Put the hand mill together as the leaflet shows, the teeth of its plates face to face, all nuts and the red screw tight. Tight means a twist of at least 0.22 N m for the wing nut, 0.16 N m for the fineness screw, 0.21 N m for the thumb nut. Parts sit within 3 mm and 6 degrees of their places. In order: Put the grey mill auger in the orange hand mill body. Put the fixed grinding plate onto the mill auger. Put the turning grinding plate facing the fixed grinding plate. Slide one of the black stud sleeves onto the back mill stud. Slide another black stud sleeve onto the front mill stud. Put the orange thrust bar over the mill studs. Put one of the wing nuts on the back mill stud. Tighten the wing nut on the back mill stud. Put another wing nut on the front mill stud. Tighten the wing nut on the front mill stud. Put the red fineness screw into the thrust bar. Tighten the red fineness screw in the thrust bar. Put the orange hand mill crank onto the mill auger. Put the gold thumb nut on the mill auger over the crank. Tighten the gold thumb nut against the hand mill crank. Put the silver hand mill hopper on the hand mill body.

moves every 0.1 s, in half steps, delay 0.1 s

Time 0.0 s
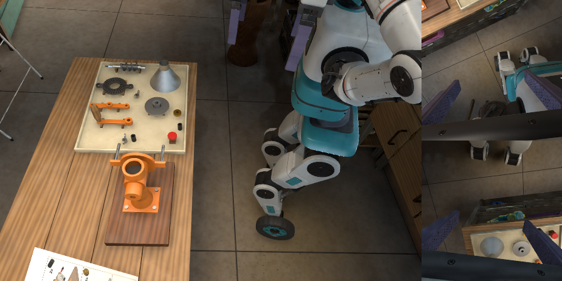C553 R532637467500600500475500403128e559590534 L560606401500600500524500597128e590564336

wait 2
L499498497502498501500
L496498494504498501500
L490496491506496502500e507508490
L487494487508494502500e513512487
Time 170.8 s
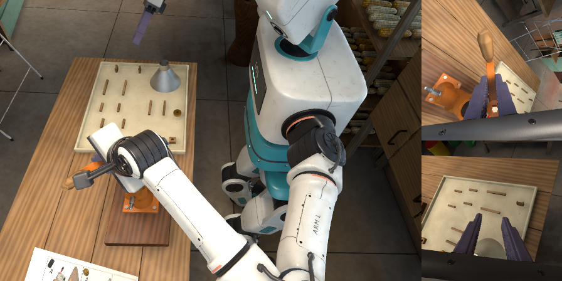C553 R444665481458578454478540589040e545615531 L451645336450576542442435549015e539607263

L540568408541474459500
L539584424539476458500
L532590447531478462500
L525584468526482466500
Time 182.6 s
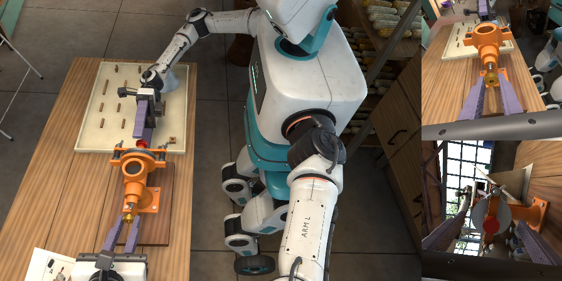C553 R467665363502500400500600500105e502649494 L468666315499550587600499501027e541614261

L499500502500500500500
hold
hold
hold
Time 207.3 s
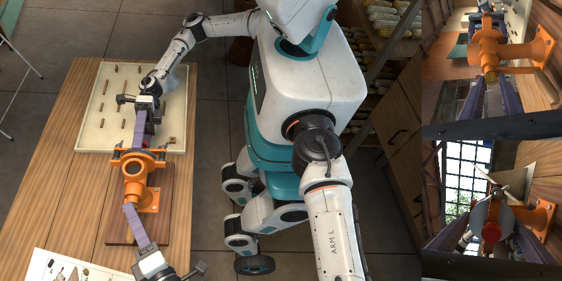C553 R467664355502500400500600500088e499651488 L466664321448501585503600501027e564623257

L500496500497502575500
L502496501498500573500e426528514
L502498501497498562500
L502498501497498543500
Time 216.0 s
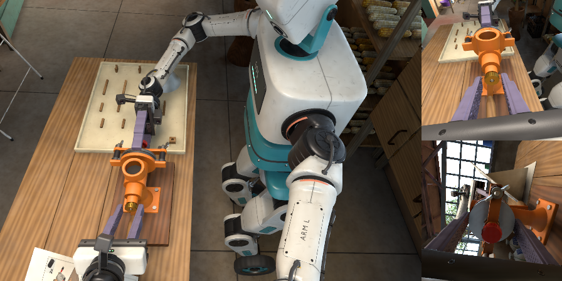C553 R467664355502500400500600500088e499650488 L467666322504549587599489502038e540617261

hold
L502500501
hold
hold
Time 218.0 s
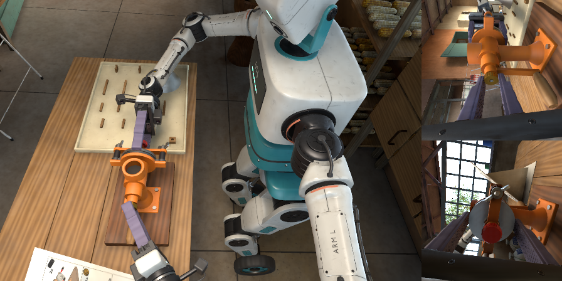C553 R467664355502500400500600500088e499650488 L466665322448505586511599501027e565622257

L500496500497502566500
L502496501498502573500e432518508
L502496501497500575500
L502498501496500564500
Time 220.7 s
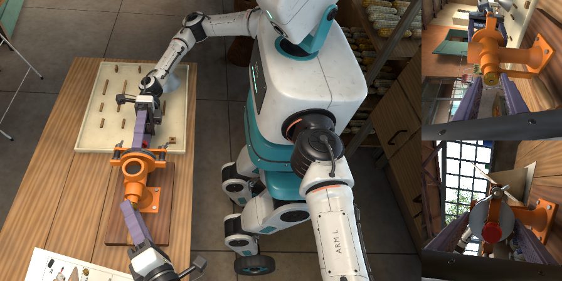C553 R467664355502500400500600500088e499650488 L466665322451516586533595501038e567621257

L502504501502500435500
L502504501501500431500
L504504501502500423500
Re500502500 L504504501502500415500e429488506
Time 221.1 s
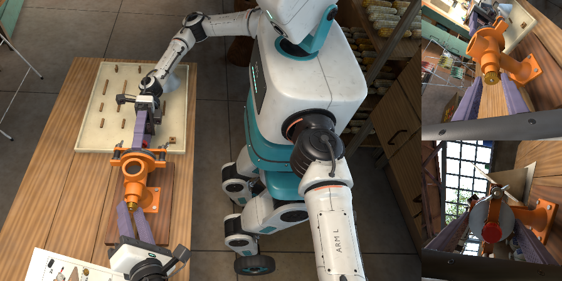C553 R467664355502500400500600500088e499650488 L466665322464537586573568501038e563621257

L504502499502500408500
L503498499502500410500
L504502501502500423500
L504500501501500446462
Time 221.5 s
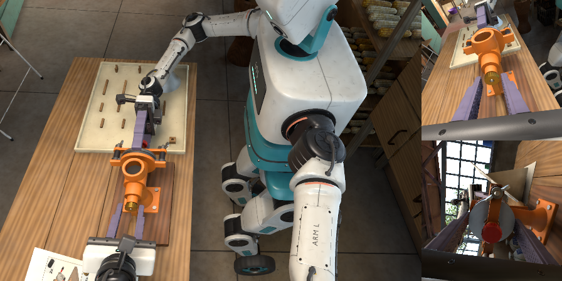C553 R467664355502500400500600500088e499650488 L467666321494550587600508502038e545618260

L504500501500500473500
hold
hold
hold
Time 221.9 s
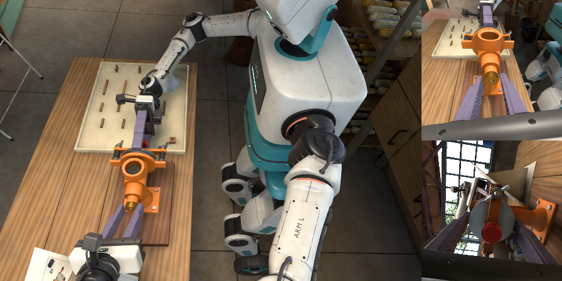C553 R467664355502500400500600500088e499650488 L468666322507549587598482502027e536617263

hold
L500500500499500508500
L497500501499500529500
L496502501499500550500
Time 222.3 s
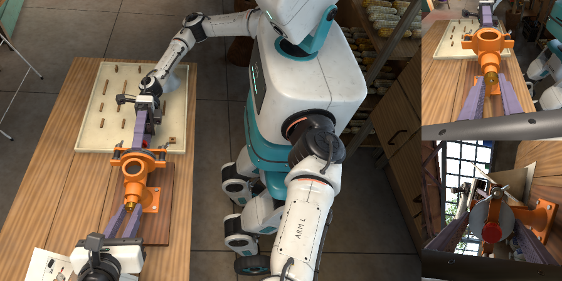C553 R467664355502500400500600500088e499650488 L468666322505550587599488502027e537617263

L496500501499500569500
L496500501499500582500
L496500501499500582500
L496498499499500575500
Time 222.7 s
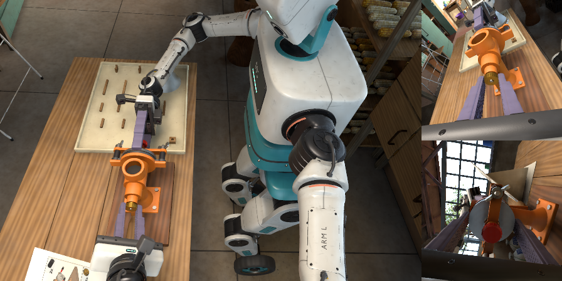C553 R467664355502500400500600500088e499650488 L467666322478546586591541502027e553620258

L496498499499500569500
L498498499499500563500
L498498499498500558500
L498498499497500554500
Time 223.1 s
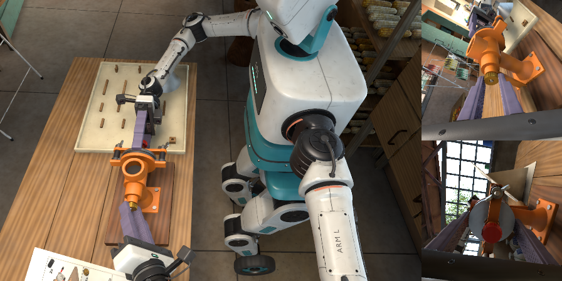C553 R467664355502500400500600500088e499650488 L466665322458529586559581502027e565621257

L498498499497500554500
L498498499497500554500
L498498499497500554500
L500496500499500556500
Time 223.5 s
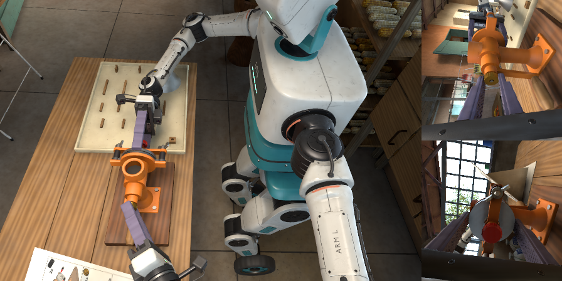C553 R467664355502500400500600500088e499650488 L466665322449511586522598501027e566622257

L500496500497500560500
L500496500497500566500e449512502
L500496500497500575500
L500496500497500575500
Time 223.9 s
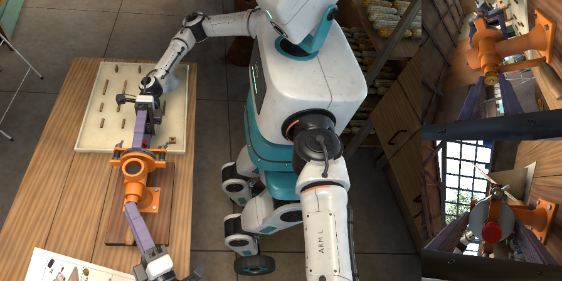C553 R467664355502500400500600500088e499650488 L466664322450487586474597500027e559624257

L500496500498500565500e434528516
L502498501497500547500
L500498500498500525500
L500500500
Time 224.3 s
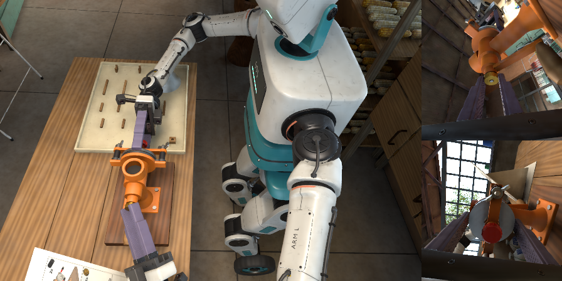C553 R467664355502500400500600500088e499650488 L466663322460468586437577500027e545630261

hold
hold
L500500500500498500515
L500500500500498500511
hold
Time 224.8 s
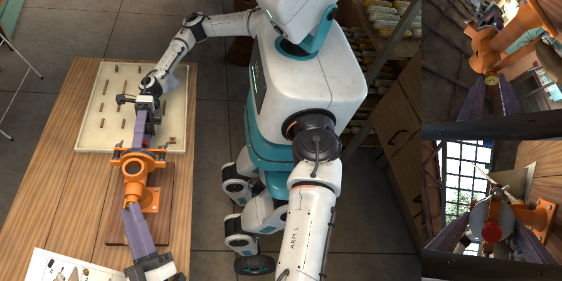C553 R467664355502500400500600500088e499650488 L466663322460467586436577499027e544630261

hold
hold
hold
L500500500499500491500
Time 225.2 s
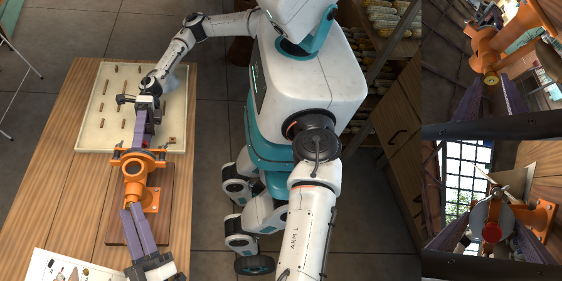C553 R467664355502500400500600500088e499650488 L466663322460467585436577499038e544630261

L500502500500502468500
L499502502501502446500
L499504502501500427500
L500504500501500420500
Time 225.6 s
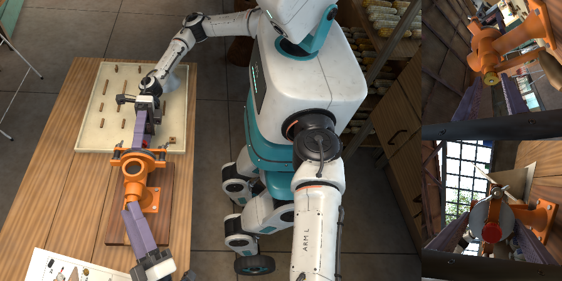C553 R467664355502500400500600500088e499650488 L466664322453481586461592500038e551627259

L500504500501500425500
L498504499501500431500
L498502499502500435500
L501502498501500437500
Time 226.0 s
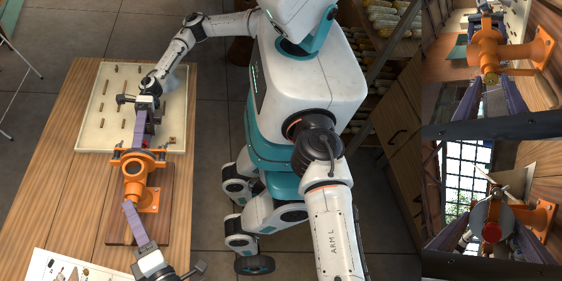C553 R467664355502500400500600500088e499650488 L466665322449508586516599500038e564622257

L502504501501500439500
L502504501501500437500
L502504501502500435500
L503502499501500431500
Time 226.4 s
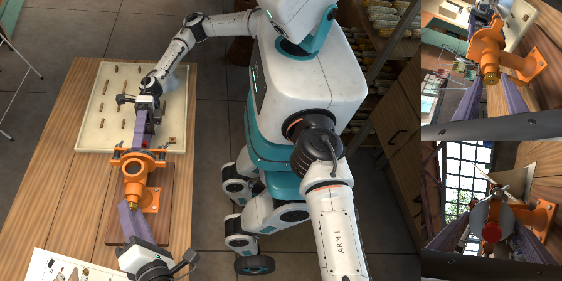C553 R467664355502500400500600500088e499650488 L466665322458530586559581501038e566621257

L504502501502500423500
Re499498502 L504504501502500415500e430488507
L504504501502500408500
L504500499502498410500
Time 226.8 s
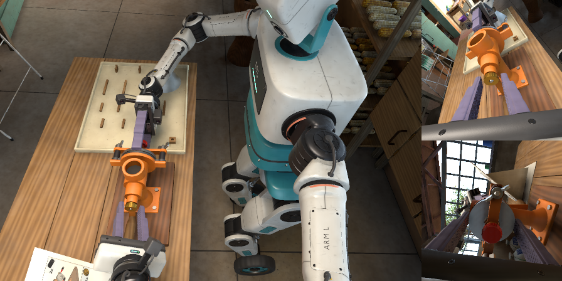C553 R467664355502500400500600500088e499650488 L467666322482547586594534501038e555620258

L504500501502498423500
L502500501501500446462
L502500501500502473500
L502500501
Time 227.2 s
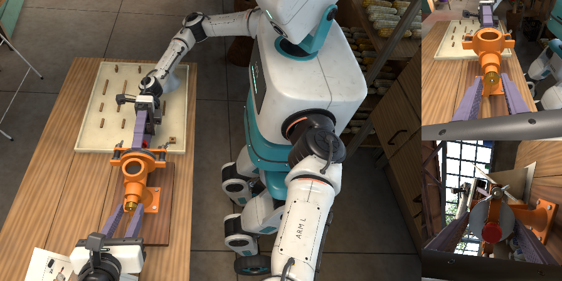C553 R467664355502500400500600500088e499650488 L467666322507549587599484502038e538617262

L502500501500500500500
hold
hold
L500500500499500508500
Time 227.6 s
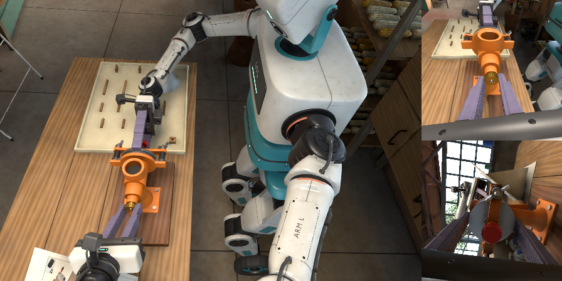C553 R467664355502500400500600500088e499650488 L468666322507549587598483501026e536617263

L498500499499500529500
L497502501499498550500
L496500501498498571500
L496500501499500582500
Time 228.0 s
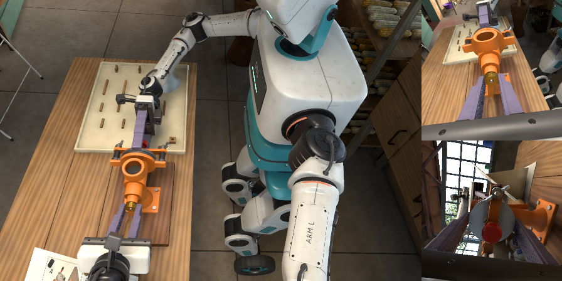C553 R467664355502500400500600500088e499650488 L467666322493550586599510502026e543618260

L496500499499500582500
L496498499498500577500
L496498499499502569500
L498498499498502565500
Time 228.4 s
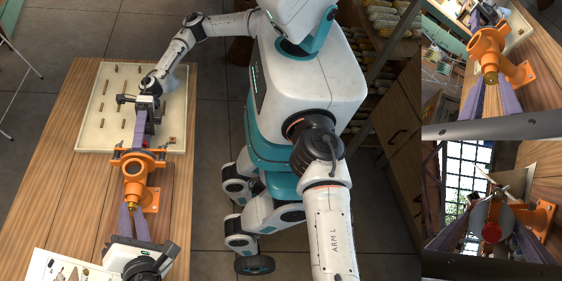C553 R467664355502500400499600500088e499650488 L466666322466538586577564502026e561621257

L498498499497500560500
L498498499498500558500
L500496500497502556500
L500498500497500556500
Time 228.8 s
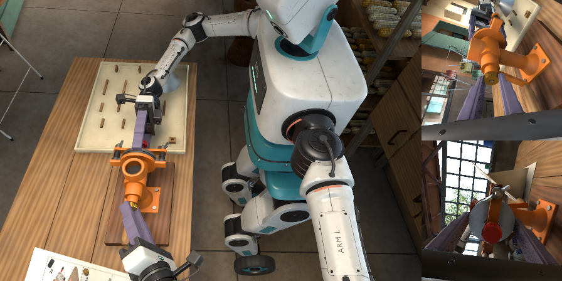C553 R467664355502500400500600500088e499650488 L466665322453520586542591502027e566621257

L500498500497500556500
L500498500498502558500
L498498499497502562500
L498496499497500568500e447512502
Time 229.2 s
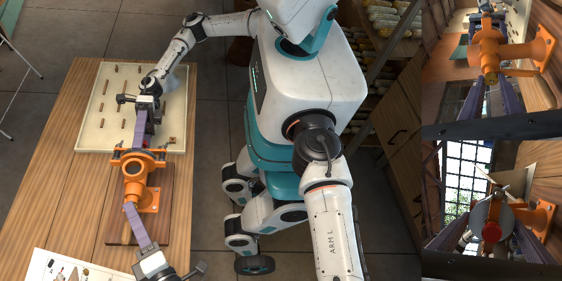C553 R467664355502500400499600500088e499650488 L466664322448499586501600501027e564622257

L500496500497500575500
L500496500494500576500
L502498501496500566500
L502498501497498549500e447522514
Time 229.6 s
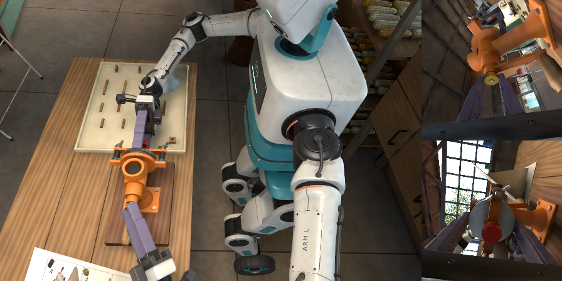C553 R467664355502500400499600500088e499650488 L466664322455474586449586500027e551627259

L502500501498498525500
L500500500498500508500
hold
hold
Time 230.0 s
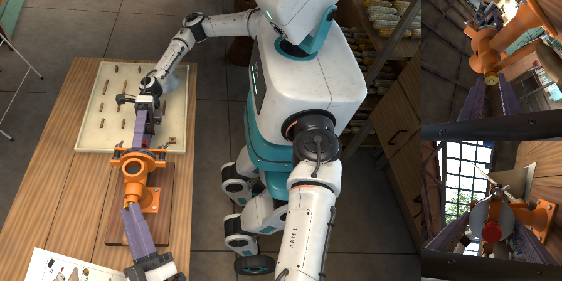C553 R467664355502500400500600500088e499650488 L466663322460468586436576499027e544630261

L500500500500500500515
L500500500500500500511
hold
hold
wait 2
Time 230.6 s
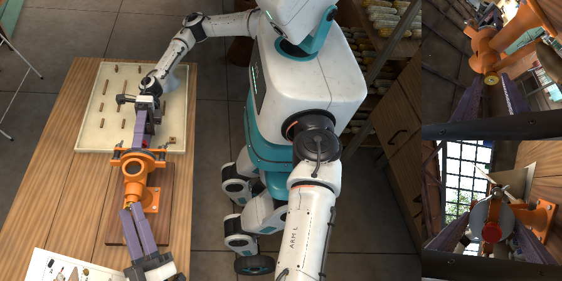C553 R467664355502500400500600500088e499650488 L466663322460468586436577499040e544630261

L499500502501500490500
L499502502500500468500
L500502500501500446500
L500502500502500429500
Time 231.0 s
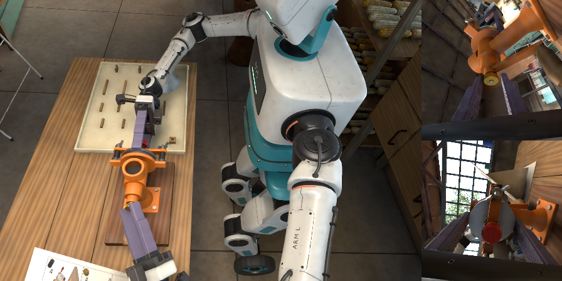C553 R467664355502500400500600500088e499650488 L466664322457472586444583499037e547628260

L500504500502500423500
L498504499501500425500
L500504500501500431500
L500502500502500435500
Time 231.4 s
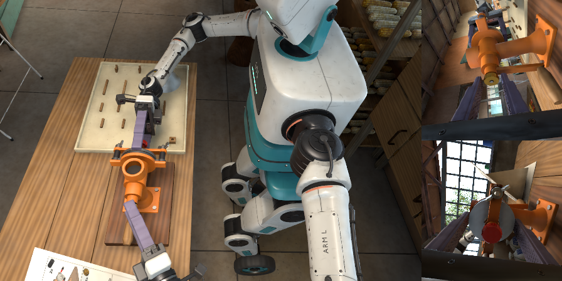C553 R467664355502500400500600500088e499650488 L466664322448498586497600500037e562623257

L501502498501500437500
L501504498501500439500
L502504501501500437500
L502504501503500434500
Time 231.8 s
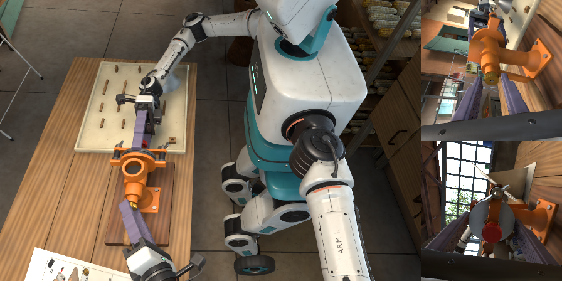C553 R467664355502500400500600500088e499650488 L466665322453522585542591501037e567622257

L502504501502500429500
L502504501502500423500
Re500498500 L504502501502500415500e428484508
L504502499503500406500
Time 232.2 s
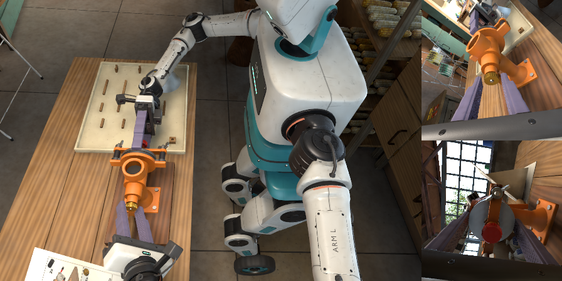C553 R467664355502500400500600500088e499650488 L466666322470542586583556501037e559621257

L504500499502500410500
L504502501502500423500
L504500501501500446462
L502500501500500473500
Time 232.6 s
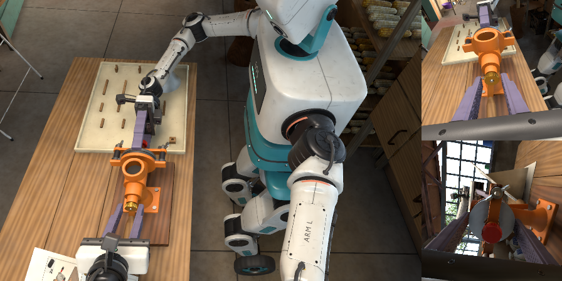C553 R467664355502500400500600500088e499650488 L467666322501550587600494502037e540617261

hold
hold
hold
hold
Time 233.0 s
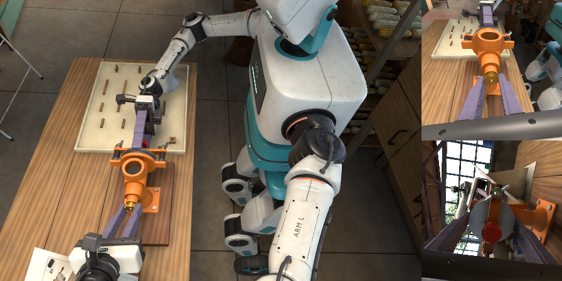C553 R467664355502500400500600500088e499650488 L468666322507549587598482502027e536617263

L500500500499500508500
L498500499499500529500
L497502501498500552500
L496500501499500573500
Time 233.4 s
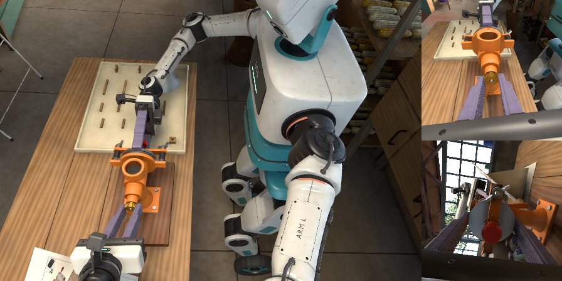C553 R467664355502500400499600500088e499650488 L468666322503550587600491502027e539617262

L496498501499500582500
L496498499499500582500
L496496499498502579500
L498496499498502573500
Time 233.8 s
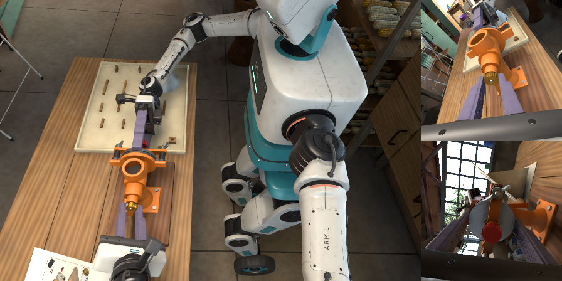C553 R467664355502500400499600500088e499650488 L467666322474544586588547502028e557620257

L498498499498500565500
L498498499498500558500
L496500499497500556500
L498498499497502556500
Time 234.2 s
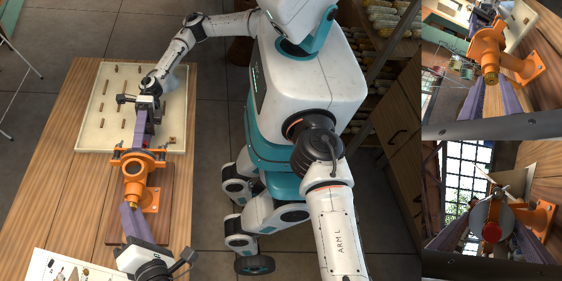C553 R467664355502500400499600500088e499650488 L466665322456527586555583502027e566621257

L500496500497502556500
L500496500497500556500
L500498500499500556500
L498498499497500562500
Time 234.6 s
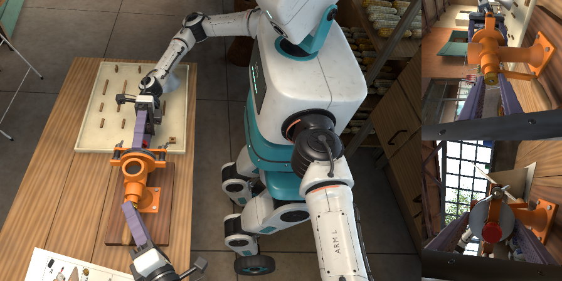C553 R467664355502500400499600500088e499650488 L466665322449508586517598501027e566622257

L498496499497500568500e447512502
L500496500497500575500
L500496500494500576500
L502498501496500566500e432526516
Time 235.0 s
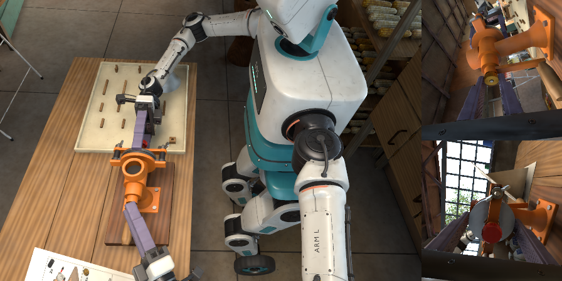C553 R467664355502500400500600500088e499650488 L466664322451483585467595500027e554625258

L502498501497500549500
L502500501498500527500
L502500501
hold
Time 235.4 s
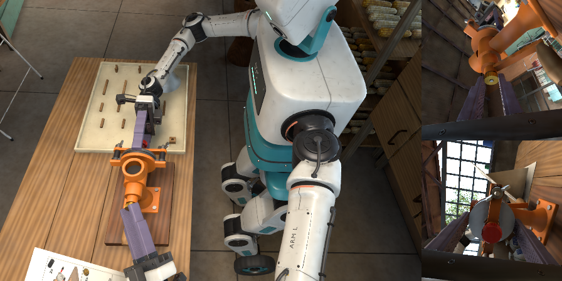C553 R467664355502500400500600500088e499650488 L466663322460467586436577499027e544630261

hold
L500500500498500506500
L502500501499500510500
L500500500500500513500
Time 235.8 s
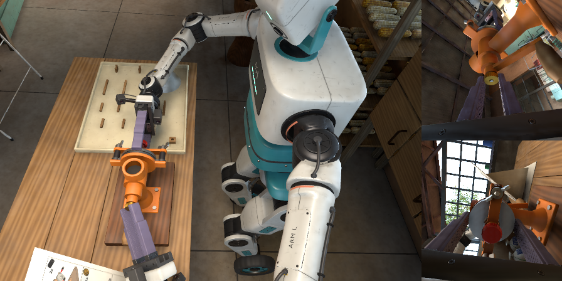C553 R467664355502500400500600500088e499650488 L466663322461467586433575499027e543630261

L500500500499500510500
hold
L500500500499500502500
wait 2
R500502500501498492500
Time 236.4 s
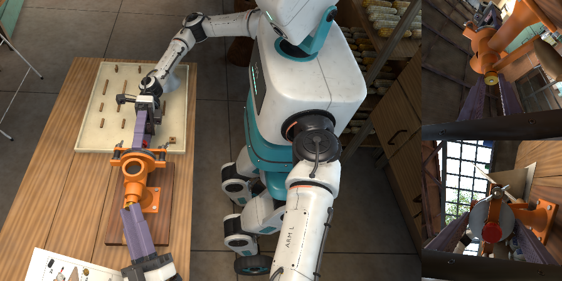C553 R467664355502500400500600500088e499650488 L466663322463465586430571499026e542631262

R500502500501498484500
R500502500500500481500
R500502500500500481500
R500502500500500485500
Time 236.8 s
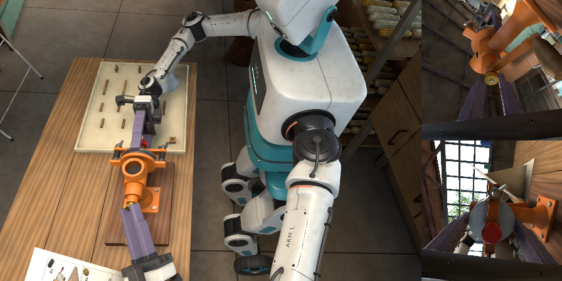C553 R467664355502500400508600500088e499650488 L466663322462465586430572499026e542631262

hold
hold
R500502500500500506500 L500500500500500494500
R500502500501500515500 L500500500501500484500
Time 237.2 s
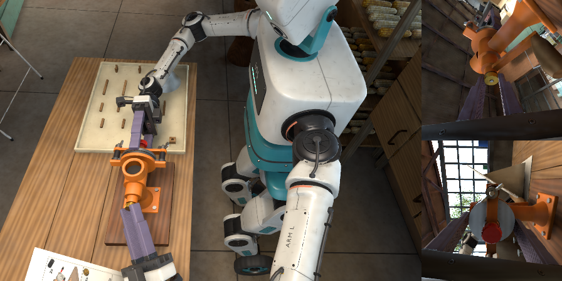C553 R467664355502500400513599500088e498649488 L466663322463465586430572499026e542631262

R500502500500500513500 L500500500500500485500
hold
hold
R500500500502500501515 L500500500500500500516
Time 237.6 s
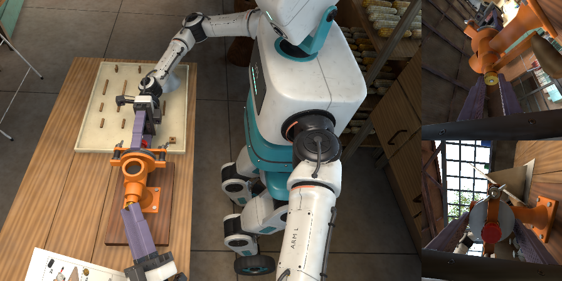C553 R467665355502499400506600500088e499650488 L466663322460468586437577499026e544630261

hold
hold
R500500500
R501500504 L499500496
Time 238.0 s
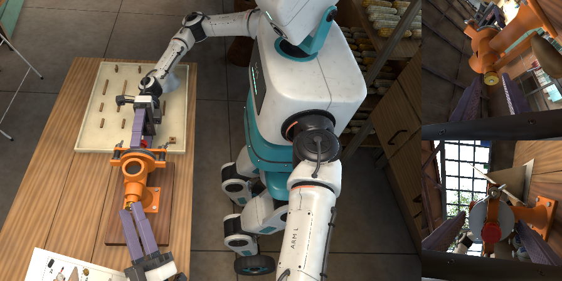C553 R467665355502500400506600500103e499650488 L466663322460468586437577499042e544630261

R500500527 L500500475499500497500
R499496556499500502500 L502496454496502494500
R500484586501504515500 L507476454485502481500
R504472606502508528492 L511456466474502469497
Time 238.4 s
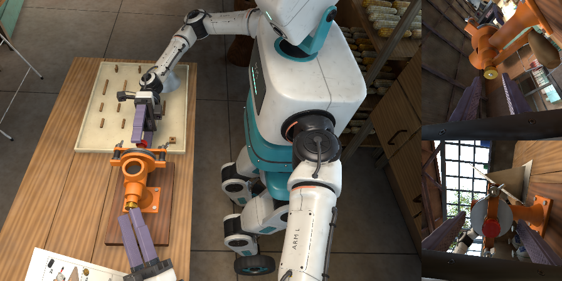C553 R467664361502500400505600500103e501649493 L466663316459470586438579498042e546629260

R508462618504510533500e566458595 L516444484470502463507
R509462623505510535486e577452592 L515438499471500461500
R507462622505508535500 L513436506471498461500
R509468623505508535495 L514436509472496464500
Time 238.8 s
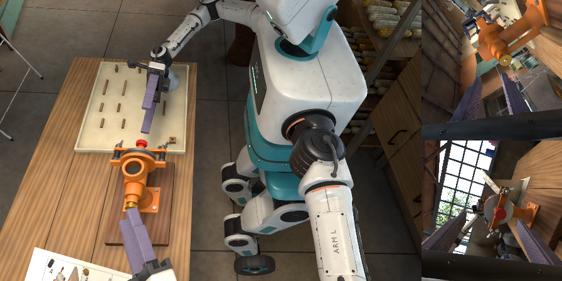C553 R468657386494503400481598504090e516640514 L469652312456500590461590481039e568622257

R510474625507508538500 L515434511472494464500
R511482628509508538495 L514434515472494464497
R511490628510508539500 L513434517474492464507
R509496627510508539495 L513434519474490464500
